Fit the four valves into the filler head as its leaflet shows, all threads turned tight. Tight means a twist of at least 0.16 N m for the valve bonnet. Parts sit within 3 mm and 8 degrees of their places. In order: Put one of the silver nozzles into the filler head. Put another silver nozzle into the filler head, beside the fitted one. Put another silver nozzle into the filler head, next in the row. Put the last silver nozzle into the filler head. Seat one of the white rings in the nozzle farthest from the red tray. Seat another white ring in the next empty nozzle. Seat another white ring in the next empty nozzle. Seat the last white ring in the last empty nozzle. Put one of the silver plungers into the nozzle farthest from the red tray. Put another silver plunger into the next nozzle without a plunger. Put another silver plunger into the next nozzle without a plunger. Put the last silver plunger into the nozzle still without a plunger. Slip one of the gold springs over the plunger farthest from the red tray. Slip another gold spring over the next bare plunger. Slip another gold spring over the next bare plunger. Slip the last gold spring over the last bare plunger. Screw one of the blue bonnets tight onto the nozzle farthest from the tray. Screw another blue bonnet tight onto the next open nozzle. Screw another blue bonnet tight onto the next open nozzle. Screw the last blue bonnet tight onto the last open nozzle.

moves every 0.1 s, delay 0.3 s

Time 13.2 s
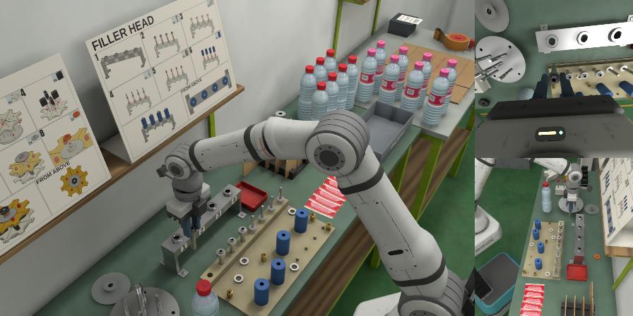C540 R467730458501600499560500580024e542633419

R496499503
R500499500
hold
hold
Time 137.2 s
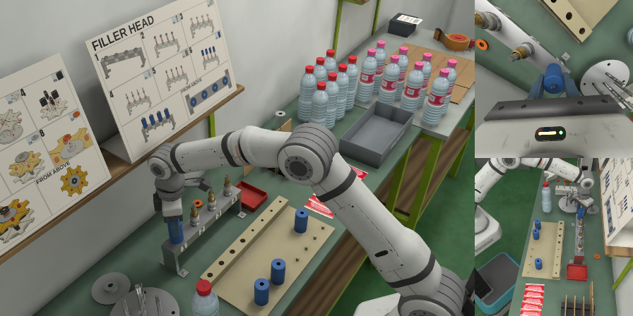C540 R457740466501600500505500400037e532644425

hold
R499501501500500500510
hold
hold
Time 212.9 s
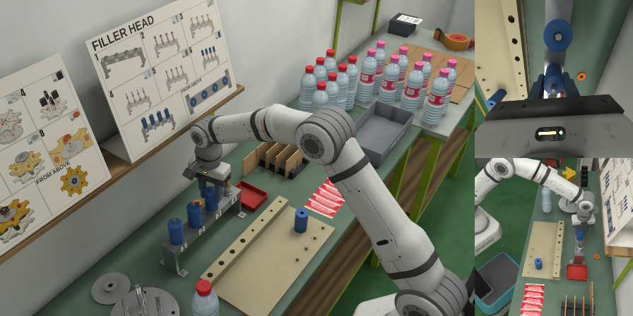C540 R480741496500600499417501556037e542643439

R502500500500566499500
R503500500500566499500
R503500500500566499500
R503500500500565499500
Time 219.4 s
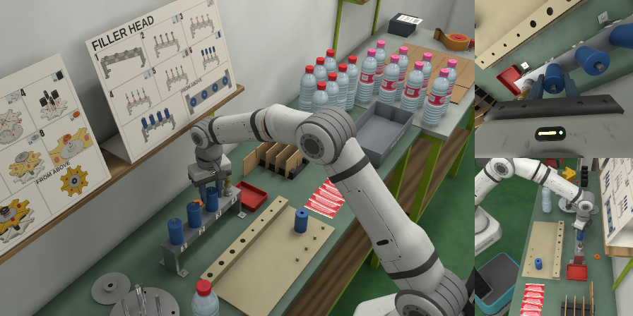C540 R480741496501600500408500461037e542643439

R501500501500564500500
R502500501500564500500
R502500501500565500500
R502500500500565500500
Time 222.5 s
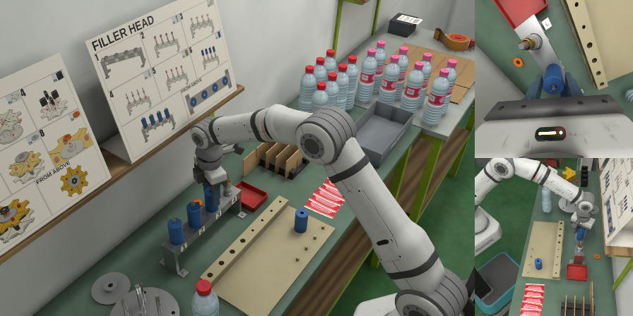C540 R480741496501600500548499412049e542643439

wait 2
R500489500500494500500
R500477500500488500500
R501466500500482500500
R504464500500479500500
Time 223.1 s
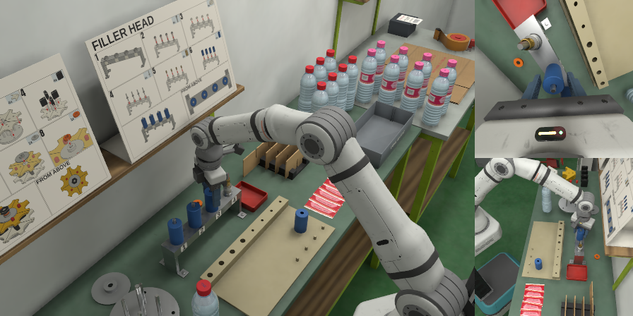C540 R480741496501600500547499412053e542643439

R514473500499476500500
R527485499499475500500
R539499499500471500500
R544506499500468500500
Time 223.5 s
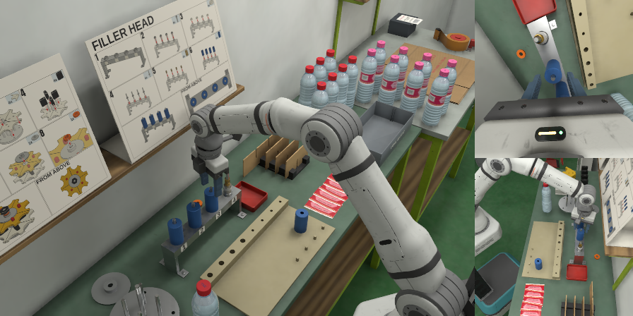C540 R481730496501600500565500424053e545639437

R546512499500465500500
R545515499500464500500
R544517499500464500500
R543517499500464499500
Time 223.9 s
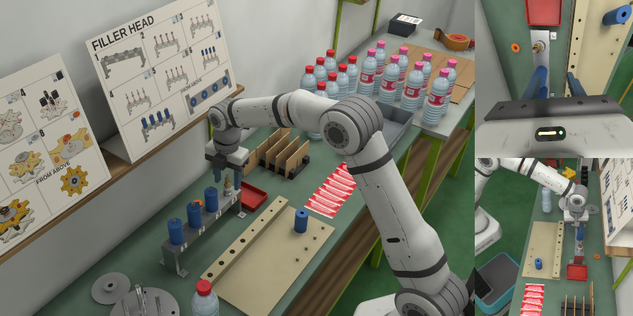C540 R494728495500600500589500455053e554632434

R543518499500464499500
R543520499500464499500
R544522499500464500500
R544523499500464500500
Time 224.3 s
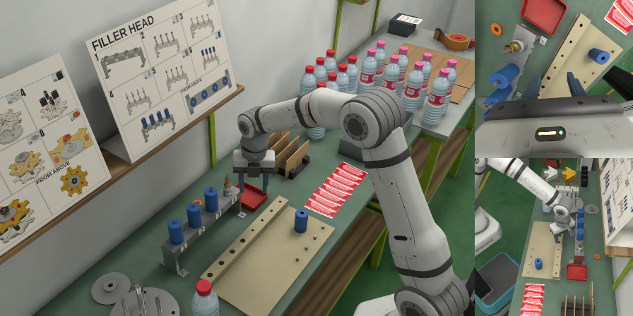C540 R512734495500600499600500503053e562628433

R546524499500466500500
R545525498500468499500
R538522499500475499500
R527516499500482500500
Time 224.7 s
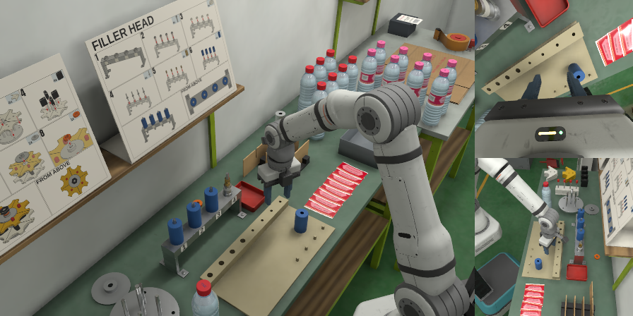C540 R529743494500600499586500551053e569626433

R514508499500491500500
hold
R500500500
hold
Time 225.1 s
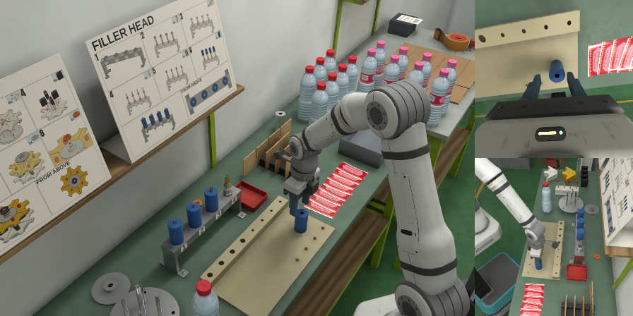C540 R545751494500600499563501578053e574626436

hold
R500508502500499500500
R500516503
R500522502
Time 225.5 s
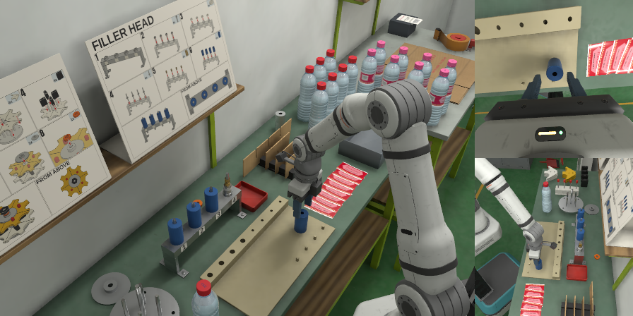C540 R546752494500600499560501580053e574626436

R500521501
R500517500
R500512500
R500506499
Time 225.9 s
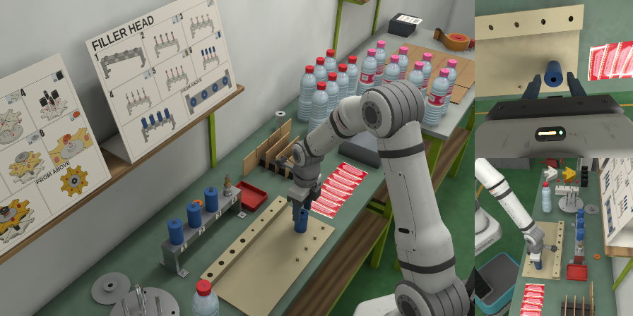C540 R546758494500600499560501580053e572628440

hold
R500500500
hold
R500500500501500500460
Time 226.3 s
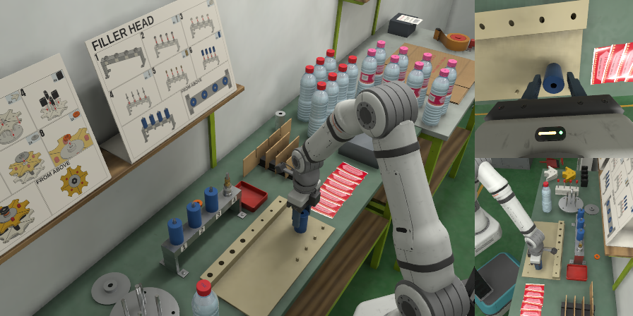C540 R546762494500600499560501580053e571630443

R500500500501500500460
R500500500500500500460
R500500500500500500460
R500500500500500500463
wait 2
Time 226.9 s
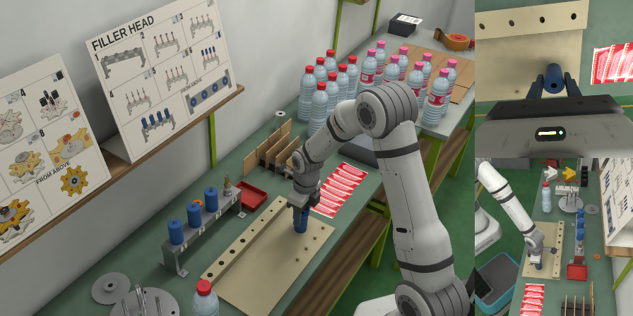C540 R546762494500600500560500580038e571630443

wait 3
R500489500
R498477501
R491462503
R483455505
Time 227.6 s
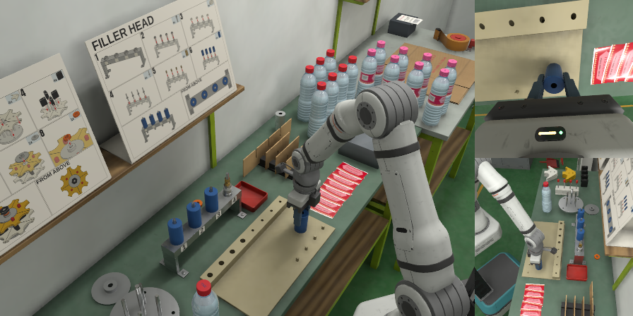C540 R546762494500600500560500580037e571630443

R474453508
R467455509
R462460512
R458463513
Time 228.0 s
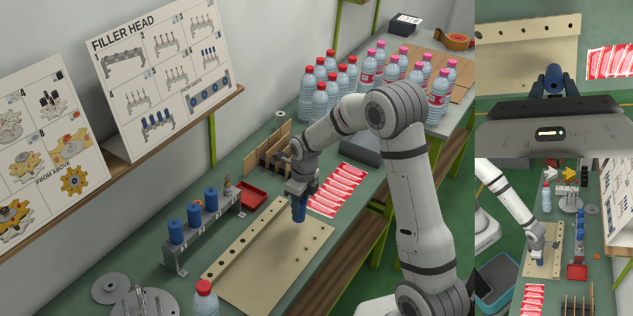C540 R543750495500600500560500580037e573626436

R455467514
R453470514
R451473515
R451476515
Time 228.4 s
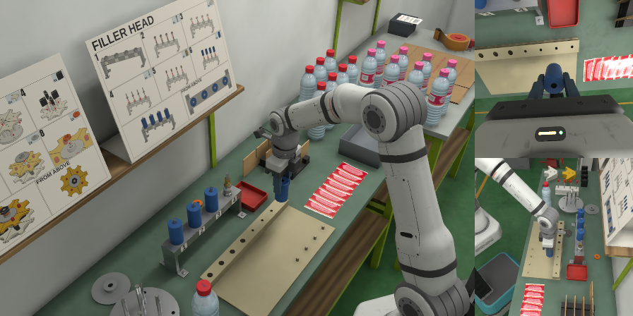C540 R528733500501600500560500580037e570625433

R451478515
R452482514
R460488511
R471494508
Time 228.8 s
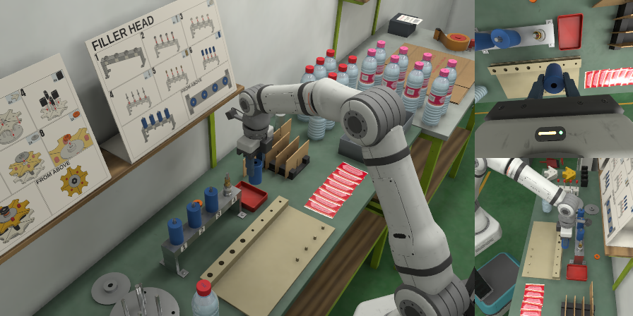C540 R509722506501600500560500580037e561630437

R485497504
R494498502
hold
hold
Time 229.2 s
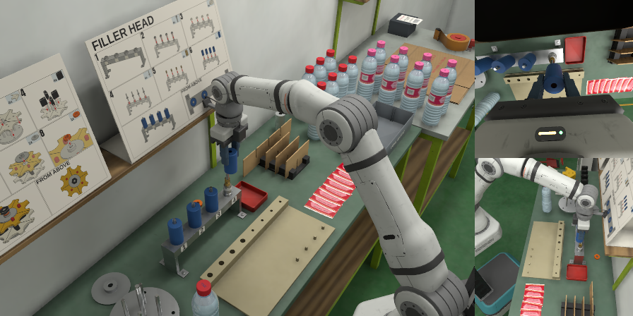C540 R493717511501600500560500580037e552638442

hold
R501507500
R501514500
R500522500
R500524500
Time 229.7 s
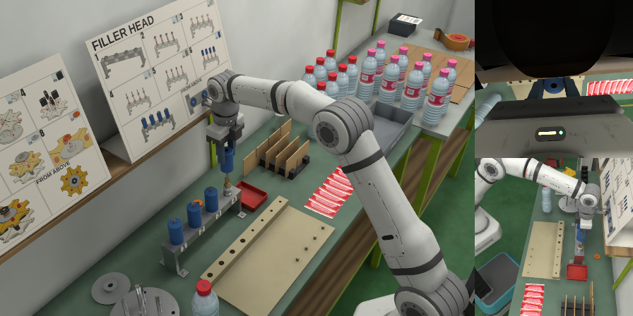C540 R491716511500600500560500580037e551639442

R500527500
R500526500
R500523500
R500518500500500500500
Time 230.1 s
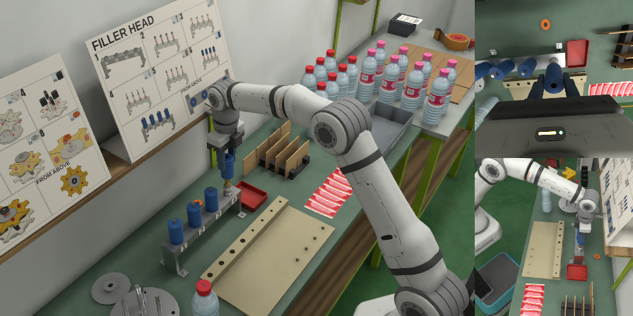C540 R491724511500600500560500580037e550640443

R500514500
R500513500
R500510500
R500509500
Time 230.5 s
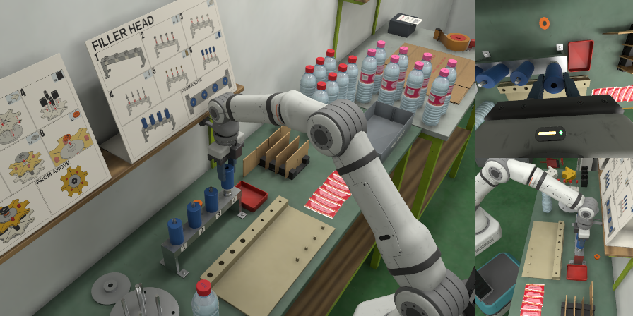C540 R491732511501600500560500580037e549643445

R500508500
R500508500
R500505500
hold
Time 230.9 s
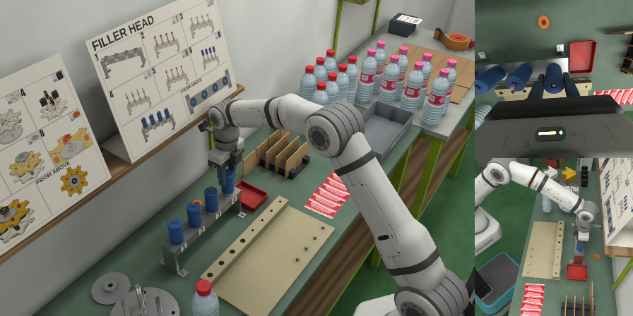C540 R491738511501600500560500580037e548644446

hold
R501501500500525500500
R501502500500549500500
R501502500500563500500
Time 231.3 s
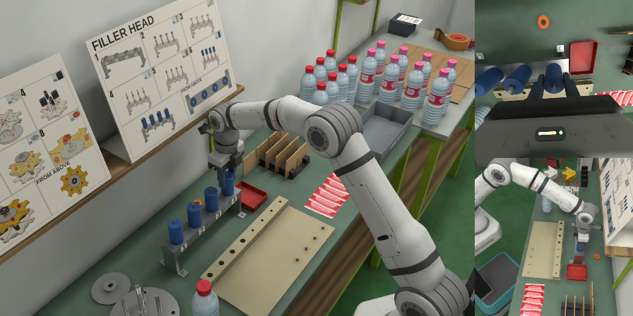C540 R491739511500600500560500580037e547645446

R501502500500564500500
R500502500500565500500
R500502500500565500500
R500502500500565500500
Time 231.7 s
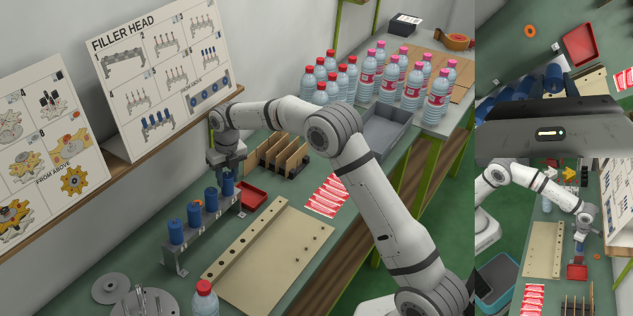C540 R491740511500600500592500539037e547645446

R500502500500565500500
R500502500500565500500
R500502500500565500500
R500502500500565500500
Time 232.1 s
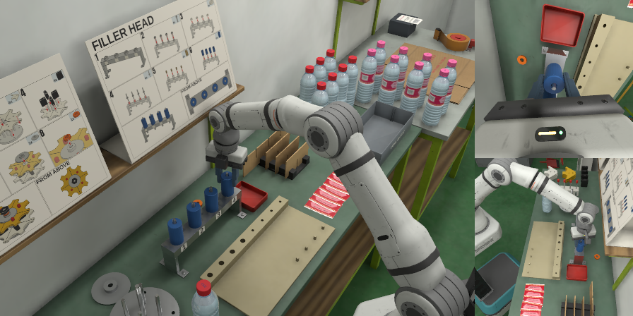C540 R491740511501600500588499453037e547645447

R500502500500565500500
R500502500500565500500
R500502500500561500500
R500502500500540500500
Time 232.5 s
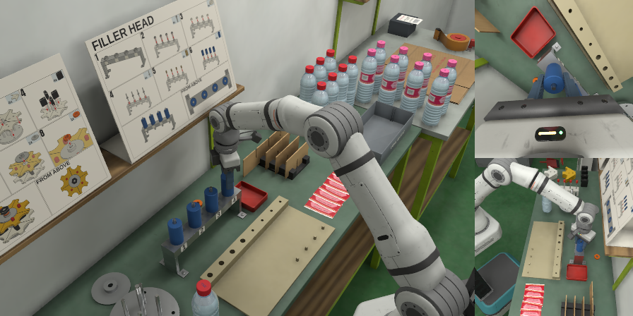C540 R491740511500600499518499402037e547645447

hold
R500501501500503500500
hold
hold
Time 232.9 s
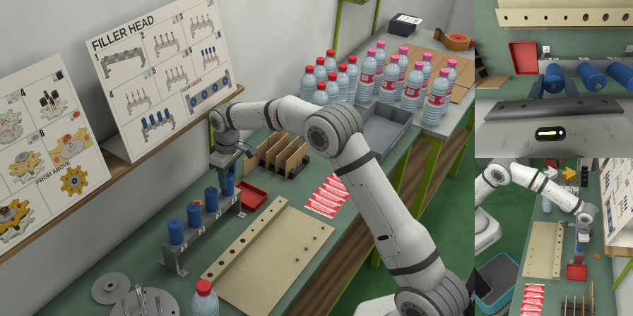C540 R491740511500600499444500417037e547644446

R500502501500500500510
hold
hold
R500500500
R500499499500486500500
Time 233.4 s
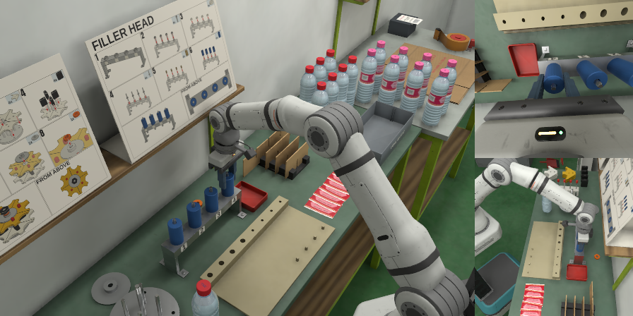C540 R491740511500600499442500419037e547645447

R500499500500463500500
R500500500500444500500
R500500500500436500500
R500500500500435500500
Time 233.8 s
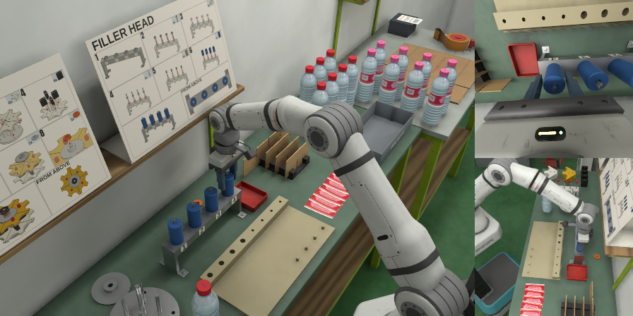C540 R491740511500600499446500416047e547645447

R500499500500435500500
R500499500500436500500
R500499500500435500500
R500500500500435500500
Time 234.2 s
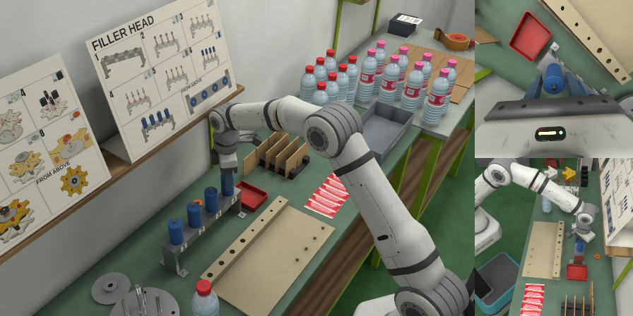C540 R491740511501600500526499403047e547645447

R500500500500435500500
R500500500499436500500
R500500500499436500500
R500500500500435500500
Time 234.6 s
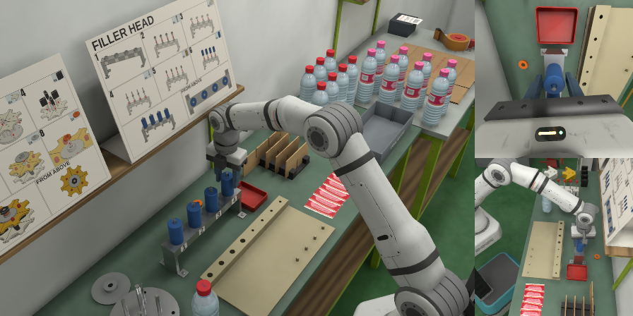C540 R491740511501600500591499460047e547645446

R501500500500435500500
R500499500500435500500
R500500500500436500500
R500500500500435500500
